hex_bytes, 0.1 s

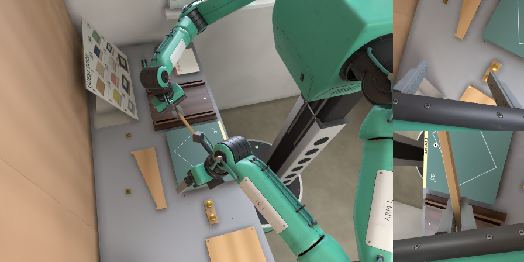R -29 836 589, 38 92 -4, -79 31 -52, 9. L 25 763 288, -40 91 -4, 79 37 48, 98. Base. Camera 1019, 3 85 53, 100 -4 0

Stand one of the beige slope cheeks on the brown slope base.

7DC7D981C7E97BA732FF57CA7E38047E07B17B21B3800800800
